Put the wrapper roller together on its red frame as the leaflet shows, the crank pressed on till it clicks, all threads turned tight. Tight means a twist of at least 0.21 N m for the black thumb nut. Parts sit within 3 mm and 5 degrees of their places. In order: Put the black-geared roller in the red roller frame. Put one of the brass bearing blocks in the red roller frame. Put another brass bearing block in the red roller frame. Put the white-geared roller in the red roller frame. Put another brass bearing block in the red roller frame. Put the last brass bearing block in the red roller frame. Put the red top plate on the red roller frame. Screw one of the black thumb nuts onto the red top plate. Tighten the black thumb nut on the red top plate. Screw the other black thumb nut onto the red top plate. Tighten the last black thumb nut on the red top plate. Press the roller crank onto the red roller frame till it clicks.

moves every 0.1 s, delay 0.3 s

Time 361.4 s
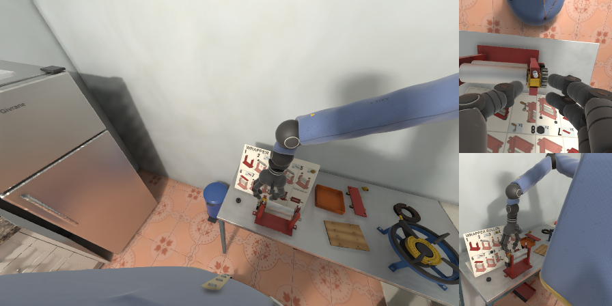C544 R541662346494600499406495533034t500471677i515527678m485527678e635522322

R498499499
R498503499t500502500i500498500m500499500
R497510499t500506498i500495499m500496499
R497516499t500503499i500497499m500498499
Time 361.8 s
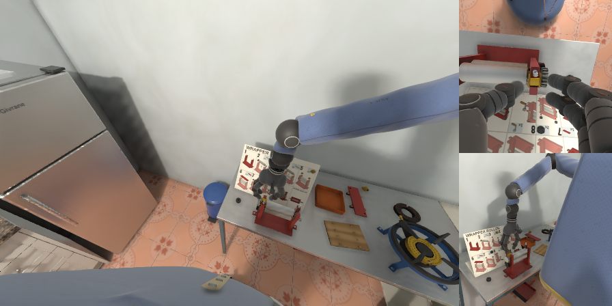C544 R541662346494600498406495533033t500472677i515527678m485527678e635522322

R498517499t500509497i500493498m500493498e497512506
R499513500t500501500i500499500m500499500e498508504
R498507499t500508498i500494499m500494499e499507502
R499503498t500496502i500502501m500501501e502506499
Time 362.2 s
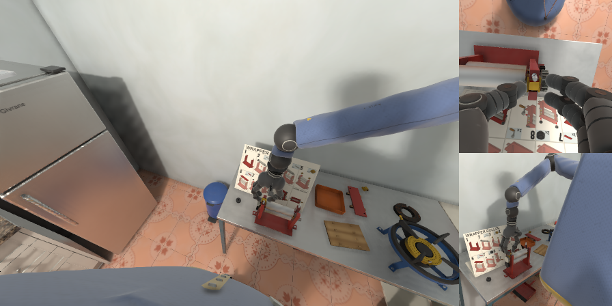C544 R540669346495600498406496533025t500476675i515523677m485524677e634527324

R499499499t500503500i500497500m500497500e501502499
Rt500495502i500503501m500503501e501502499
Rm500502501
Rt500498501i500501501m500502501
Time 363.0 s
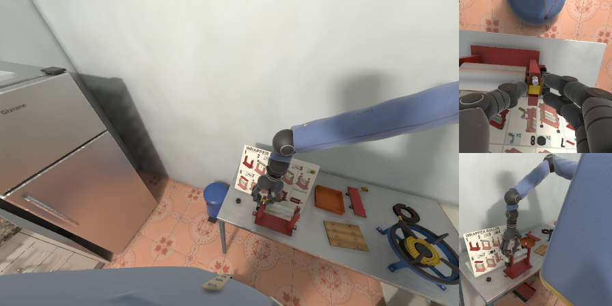C544 R540672346495600498406495533023t500477676i515522678m485523678e633529324

Rt500503499
hold
R498499500m500500501
hold
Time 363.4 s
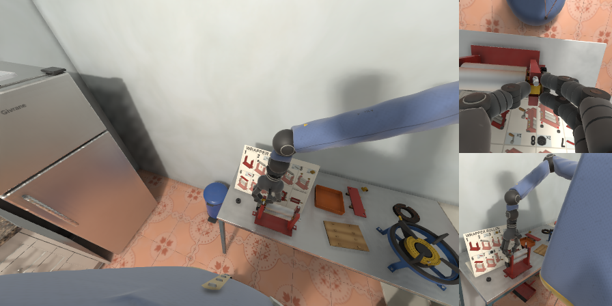C544 R540672346495600498406495533012t500482675i515516676m485516676e633529325

R497499500
R497500500t500502500
R498501500m500499500
R498501500
R498502500
Rt500499501i500503502m500502501
hold
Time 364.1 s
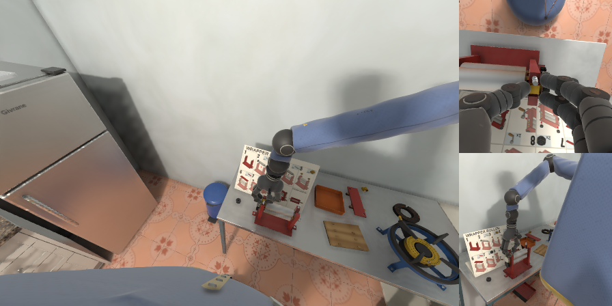C544 R540672346495600498406496533012t500481676i515516676m485516677e633529325

Rt500498501
Rt500499501
hold
R498498499t500490501i500509500m500509500
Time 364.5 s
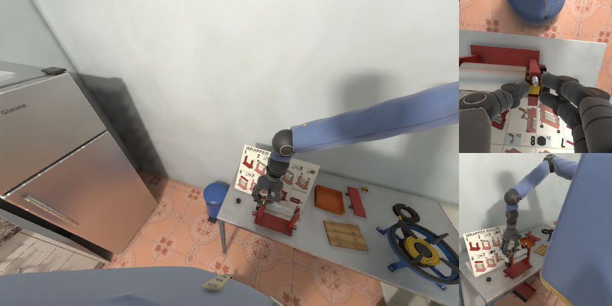C544 R540672346495600498406496533016t500480676i515518678m485518678e633529325

R498493499t500489501
R499485499t500489500
R499476499t500498500
R502468500502499499500t500501499i500502500m500502500
R509462501506499499500m500502500e513471482
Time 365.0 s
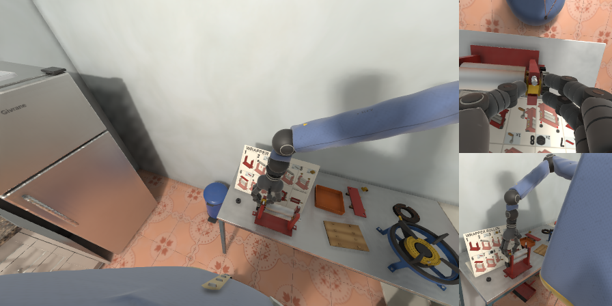C544 R540670346495600498406495533032t500471677i515525678m485525678e634527324

R522465503511499500500e527473470
R537476506515498499500e539483461
R547488508516497498500e542495458
R550496510516497496500
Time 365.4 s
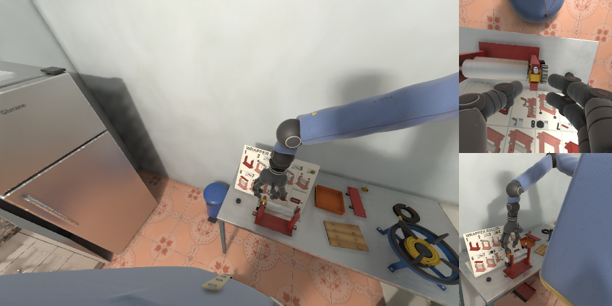C544 R544656347495600505405494531035t500470677i515528678m485528678e640516316

R549500511516498495500
R549503510515498494500e536513461
R549503510514498493500
R549503510513499492500
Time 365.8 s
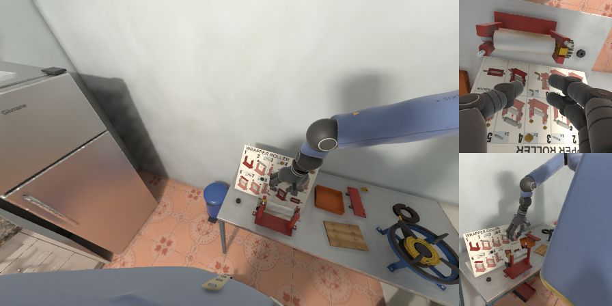C544 R561652351497597525404490526035t500470677i515528678m485528678e653515303

R549504510511499491500e533528459
R549504511509499491500e533535456
R550504511508500491500e529529456
R551504511507500491500e523519459
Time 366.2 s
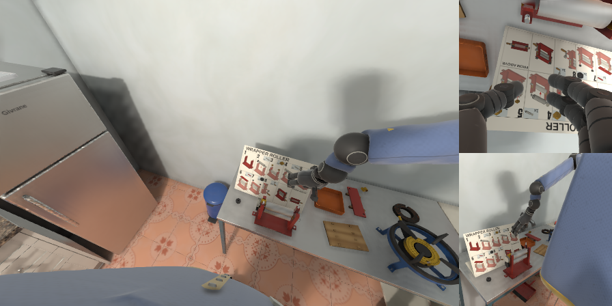C544 R587654357506588547402495522035t500470677i515528678m485528678e671524282

R549503511505499492500e521523460
R548503511502499492500e520528459
R549503511501500493500
R550502512500500493500
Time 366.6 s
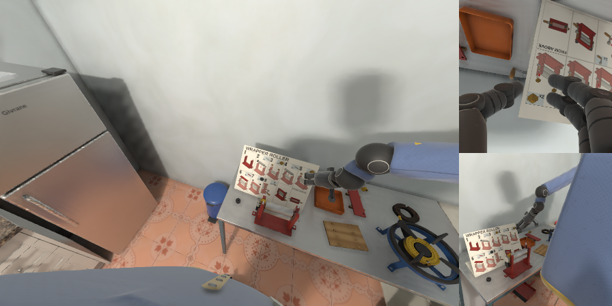C544 R609656362516582555402506520035t500470677i515528678m485528678e681534265

R550502512499500494500
R549502512499499494500e506502481
R548502511498499495500
R549501511498500495500
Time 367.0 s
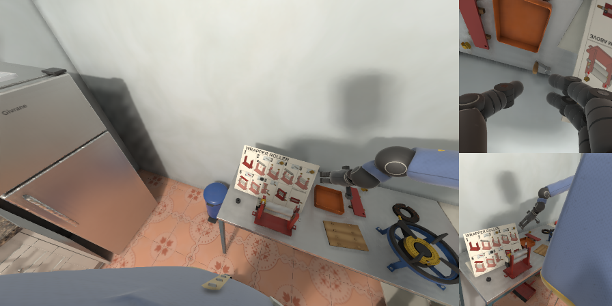C544 R632657368524580556403516519035t500470677i515528678m485528678e686540253

R549502511497500495500
R549502511496499496500e502501495
R550501512495499497500e500496499
R549501512494499498500
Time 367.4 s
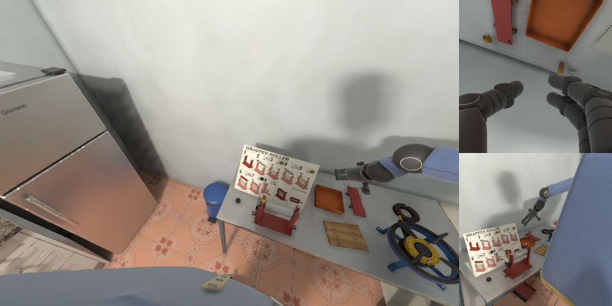C544 R655659373529580553404523518035t500470677i515528678m485528678e688539247

R549502512492499500500
R550501512491499501500e499511508
R550503512490499502500
R550507511489499503500
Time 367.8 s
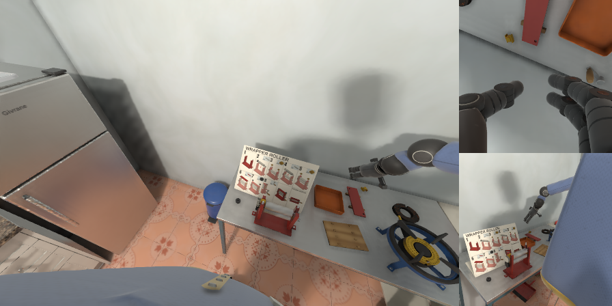C544 R678661378531583546405528514035t500470677i515528678m485528678e687538248

R547513512488498504500
R542522511488498505500
R535531510488498506500
R527541507487498507500e475527559
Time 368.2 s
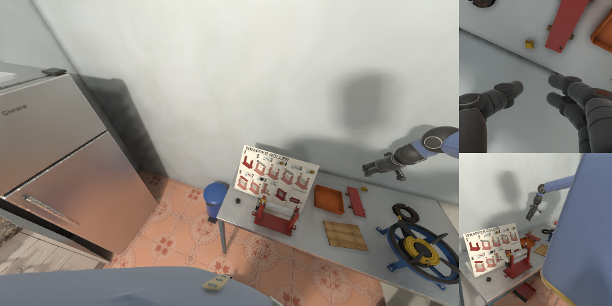C544 R697664383527590535404526508035t500470677i515528678m485528678e685541254

R518544505487498508500e470533564
R509542503489499507500e467536559
R503540501490499506500e463543556
R500533500492498505500e463547549
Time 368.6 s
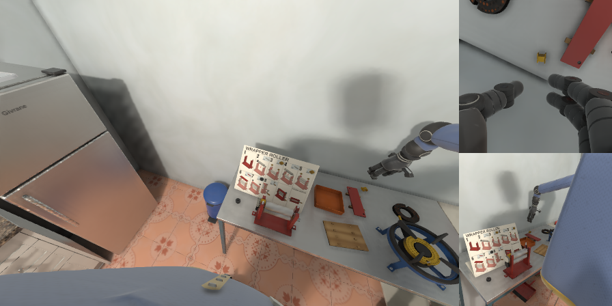C544 R714678387515597518401516500035t500470677i515528678m485528678e678548274

R499525500495499504500e466545541
R498513498497500502500e474532525
hold
hold
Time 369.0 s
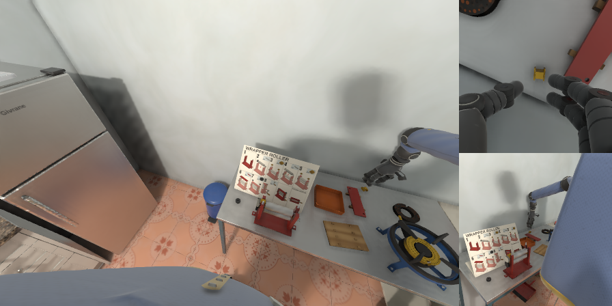C544 R717696387504600503400504496035t500470677i515528678m485528678e664563295

hold
R498499499
hold
R498501499
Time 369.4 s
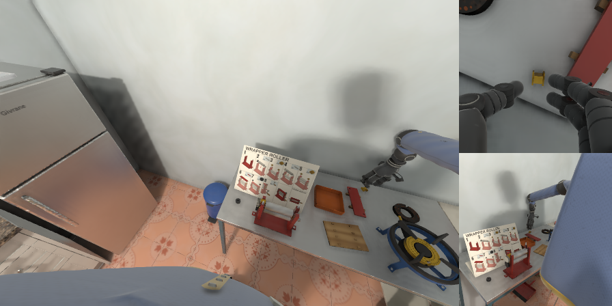C544 R717700387502600500400502495035t500470677i515528678m485528678e660569299

R497505498
R496511498500501500500
R496514499
R496515499
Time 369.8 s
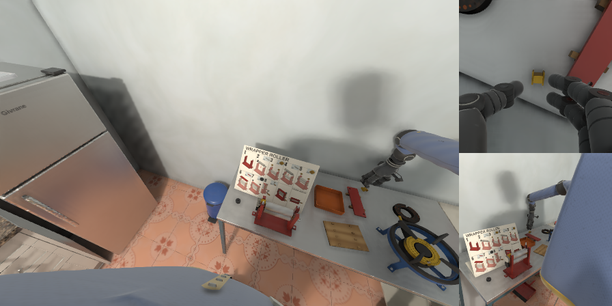C544 R717700388502600500400502495035t500470677i515528678m485528678e660570300

R497516498
R498513498t500502499i500497499m500498499
R497509498t500509497i500492498m500493498
R497504498t500504499i500496499m500497499
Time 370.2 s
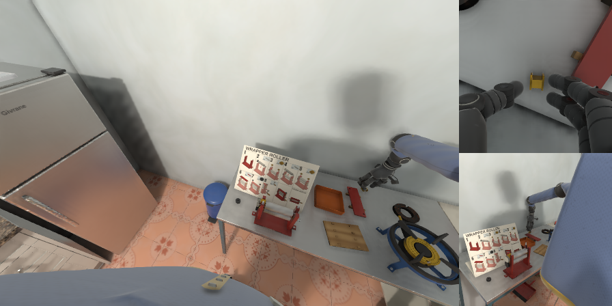C544 R716707388502600500400502496035t500470677i515528678m485528678e657575302

R498500497t500510497i500492498m500492498
Rt500499501i500499500m500500501
Rt500500502i500498501m500499501
Rt500501500i500499500m500499500
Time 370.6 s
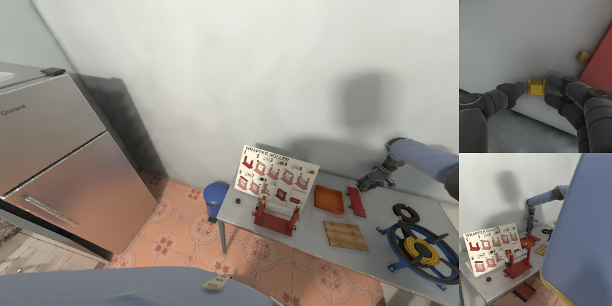C544 R716712388502600500400502496025t500476675i515523677m485524677e654580304

Rt500515494i500488496m500488496
Rt500528487i500478491m500478491
Rt500529486i500476490m500476490
Rt500527487m500477491
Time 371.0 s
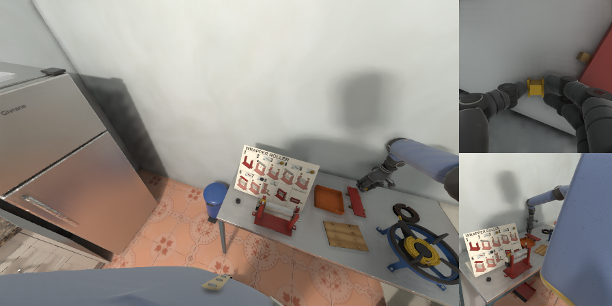C544 R716712388502600500400502496023t500477676i515521678m485523678e654580304

hold
Rt500524488i500471488m500490497
Ri500469487m500495500
hold
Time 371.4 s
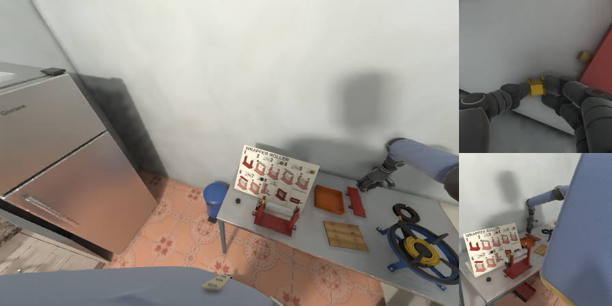C544 R716712388502600500400502496008t500484673i515522677m485508672e654580304

hold
R497498496
R496498495t500523489i500468486m500495498
hold
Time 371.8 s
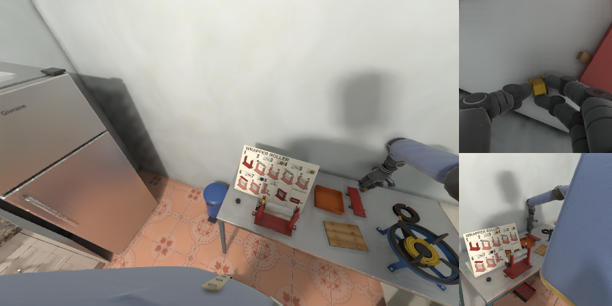C544 R716712388502600500400502496008t500485673i515522678m485508674e654580304

hold
hold
R496487497501501499500
R495476496503502498500i500468485m500496499
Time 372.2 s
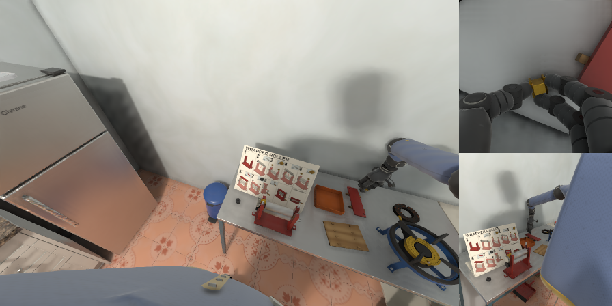C544 R716712387502600500400502496008t500484673i515522678m485508674e655579303

R492474492505502497500
R485478491506502496500
R483479492507503495500t500522489m500497499
R482479493508503495500
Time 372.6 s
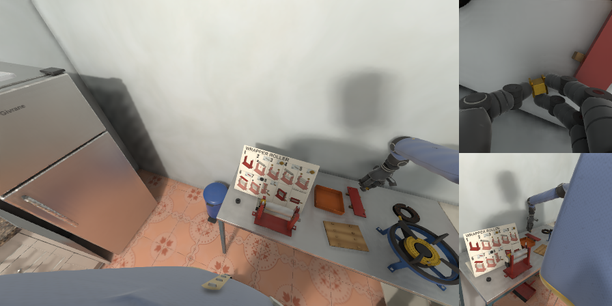C544 R715706386504600503400504498008t500485673i515522678m485508674e666570292

R476481490509503495500t500521490i500469485m500498499
R469482487511504495500
R464483484512504495500
R457482481514504495500
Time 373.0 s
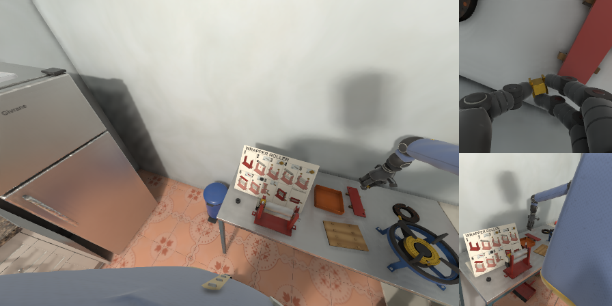C544 R709699384512599512401512502008t500484673i515522678m485509674e675564278

R451483479515505495500
R449484478515505496500
R449485478514504498500i500468485m500499500
R450486478512504499500e508503469
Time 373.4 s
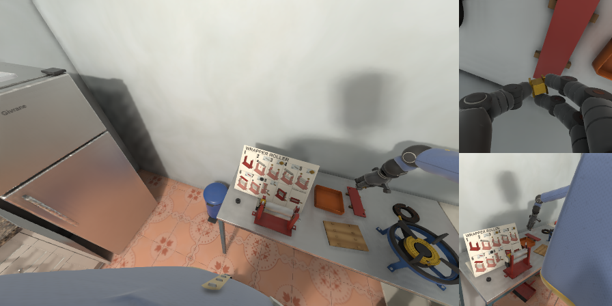C544 R691691377523592531403520513008t500484674i515522678m485509674e686561251

R450486479511504501500e506503474
R450486480510503503500e503504478
R450486478508503505500e503504480
R450485478506503506500e501503486
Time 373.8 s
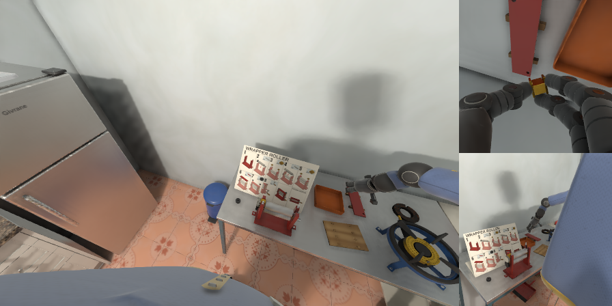C544 R672685369529584545405520523008t500484674i515522678m485509674e689562241

R451485479504503507500t500520490i500468484m500500501e501501491
R451484480501503509500e502498496
R451484480499503510500e501497501
R451485481497503511500e500495507
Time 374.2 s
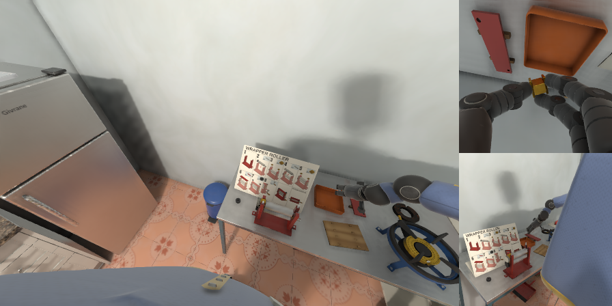C544 R651679360527580554405511530008t500485674i515522678m485509674e691563233

R451485481494503512500t500520491m500501501e499492514
R451484481492504513500e498490519
R451484481490504513500t500519491e497486524
R453484481488504513500
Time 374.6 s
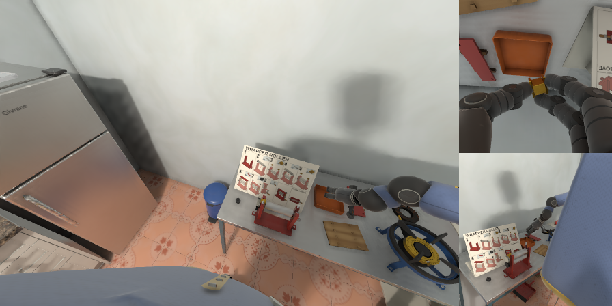C544 R629673351518583553406497535008t500484674i515522678m485509675e690562235

R453484482486505513500m500502501
R454486482484505512500t500518491m500503501
R455488483483505510500
R456491484483505509500e487489539
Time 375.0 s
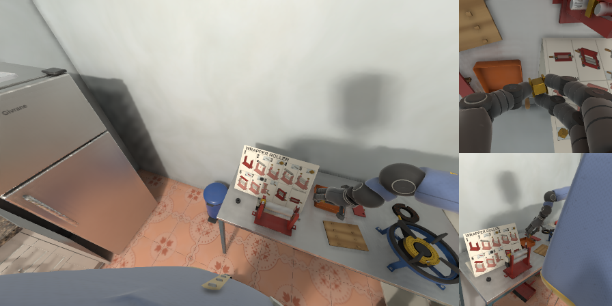C544 R606666342502592540411483543009t500484674i515522678m485509675e688555249

R460497486484505508500e487494535
R471505490487504506500e489502526
R483510494491502504500
R492507497495501502500
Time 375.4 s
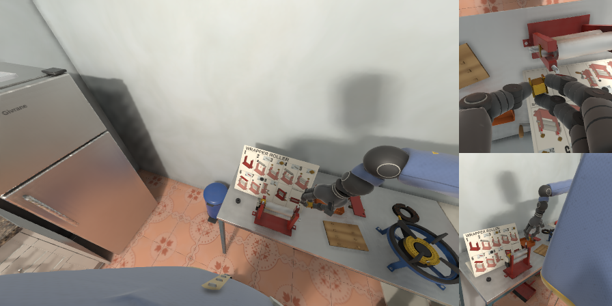C544 R587662334490598518418481554009t500484674i515521678m485509675e682551266

hold
hold
hold
hold
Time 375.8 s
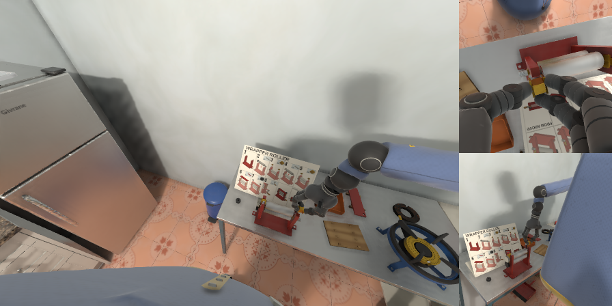C544 R580665331486599508421484559009t500484674i515521678m485509675e680552270

hold
R499499501
R500499502i500467483m500504502
hold
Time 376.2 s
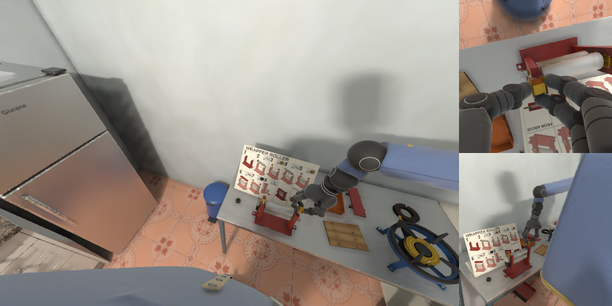C544 R580665331486599508421484559009t500484674i515521678m485509675e680552271

R499499500
hold
hold
R505498495
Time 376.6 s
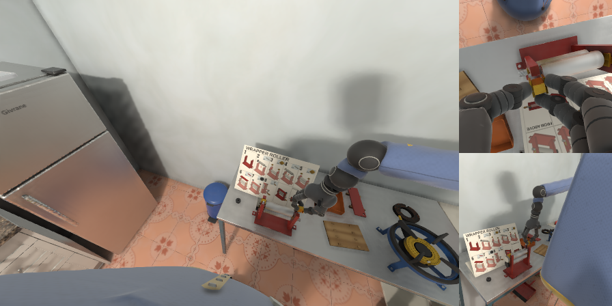C544 R581665332486599508421484559009t500484674i515521678m485509675e680552271

R514500490
R524507483501502500500
R532516478501504499500e517510454
R534521477501504499500e515510453
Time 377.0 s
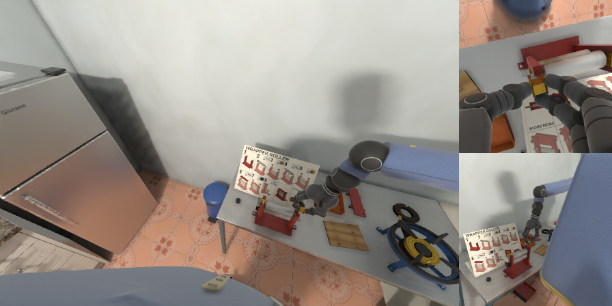C544 R584665330486599508421484559009t500484674i515521678m485510675e682552266

R532524479501504499500e513513454
R527529481501504500500e509517458
R523534484501504500500e506517465
R518539488501504499500e504520474
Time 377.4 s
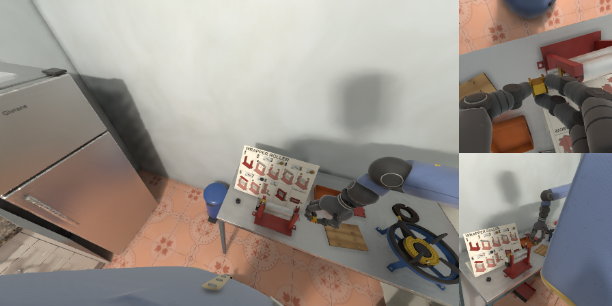C544 R598675321487599510424484563009t500484674i515521678m485510675e688558248

R513542491501504499500e502521482
R508544493502504499500i500467482m500505503e500521488
R504543496502504499500e499522493
R501535497e498519497
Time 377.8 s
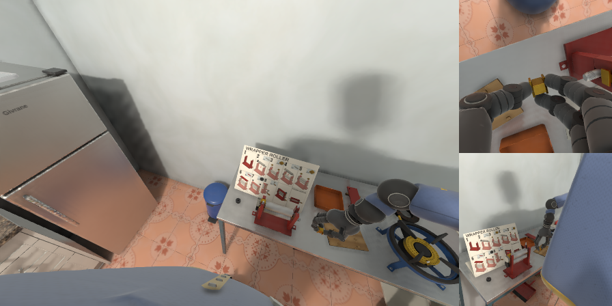C544 R607690316488599511427483567009t500484674i515521678m485510675e690564239

R500524499501502500500e498512499
R499512500t500518492i500468483
hold
hold
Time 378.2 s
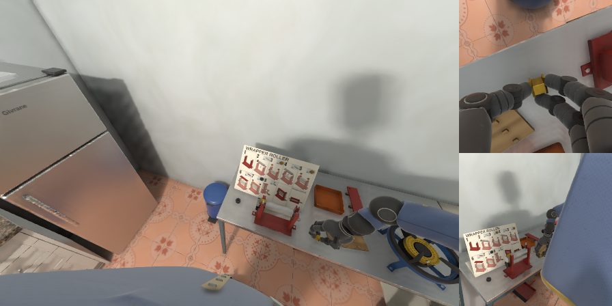C544 R609708314489599513430483570009t500484674i515521677m485510675e689573237

Rt500517492i500469484m500506502
Ri500471485
hold
R498499499501500499500t500516493i500469484m500507503
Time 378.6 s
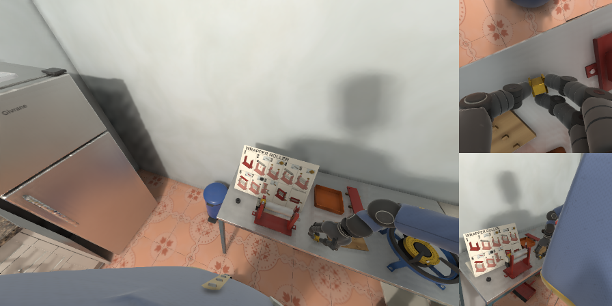C544 R609710314489598514431483570009t500484674i515521677m485510676e689574237

R498500499502500498500t500517493i500468484m500506503
R497502499502500497500
R498502499502500497500
R498502499t500517492i500472486
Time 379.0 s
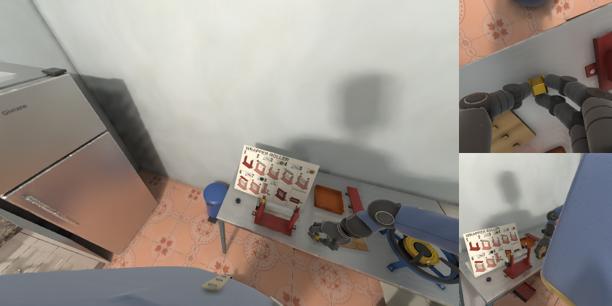C544 R609710314490598515431482570009t500484674i515521677m485510676e689574237

R499502499t500516492i500473487m500506502
R499502500t500514493i500475488m500507502
R498501500t500513494i500475489
R498500500i500473487
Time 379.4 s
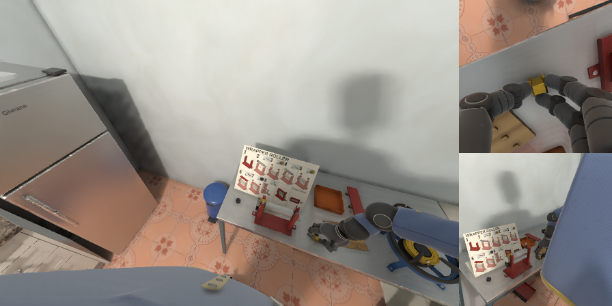C544 R609712314493598517430483570009t500484675i515521677m485510676e688576238

R498500499t500514494i500470486m500505502
R499501499
R499498500t500515493i500470485
hold
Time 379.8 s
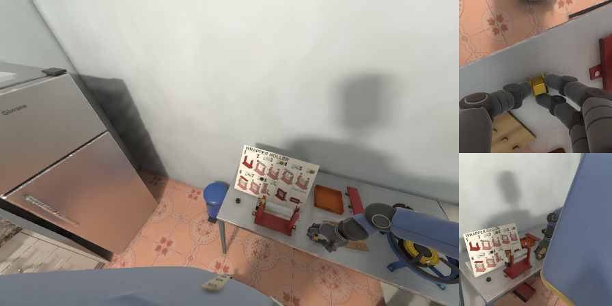C544 R609713314493598517430483570010t500484674i515522677m485511676e688576238

hold
hold
hold
hold
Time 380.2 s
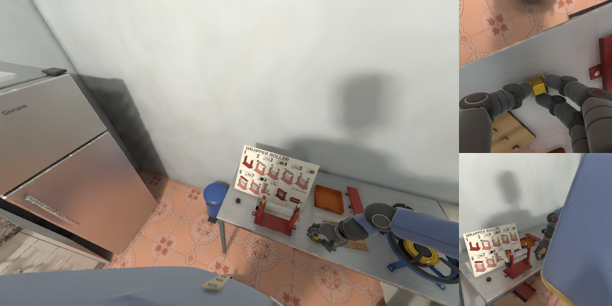C544 R609712314493598517430483570010t500484674i515521677m485511676e688576238

R498499499t500513494i500474488m500504502
R499499499t500506498i500489496m500502501
Rt500499500i500501500m500501500
R499499501t500498500i500502500m500502500
R500498502t500500499i500499500m500501500
R500497503t500499500i500499500m500502500
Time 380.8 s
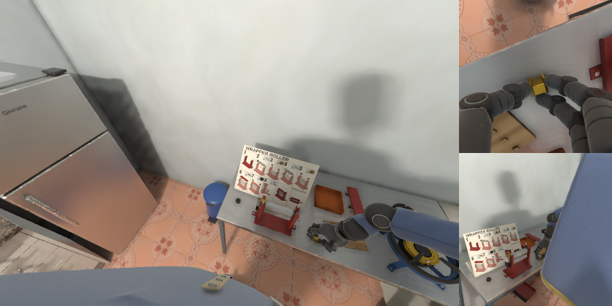C544 R609712314493598517430483570011t500484675i515523677m485511676e688576238

R500496503t500498500i500501500m500503500
R500494502t500490501i500507500m500513501
R500492501t500488502i500509500m500514502
R499488500498497498500t500491502i500506501m500512502
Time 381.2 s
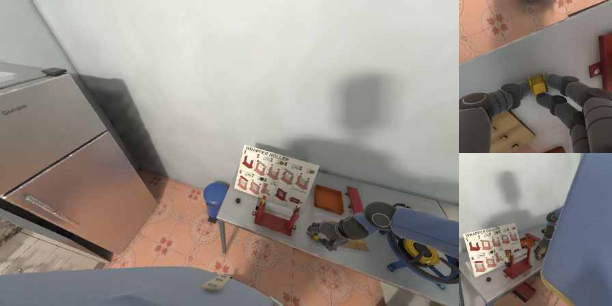C544 R609712316493598517430483570014t500482675i515524678m485512676e688576238

R499483500496494497500t500496501i500499500
R497482501495491497500
R496484500494489496500m500502500
R496488499493488495500
